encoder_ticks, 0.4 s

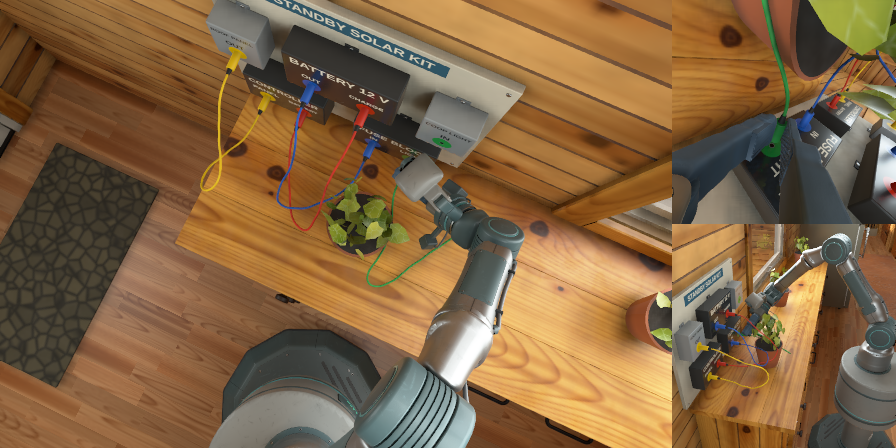R joints -23 33 105 72 58 -55, 486 409 124, -16 81 -57, -38 48 79, 11. Torso joints 35. Base. Camera 254 255 1154, 7 13 -99, 87 -49 0
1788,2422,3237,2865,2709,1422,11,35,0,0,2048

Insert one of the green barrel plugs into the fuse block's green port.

1788,2425,3228,2861,2710,1430,0,35,0,0,2048
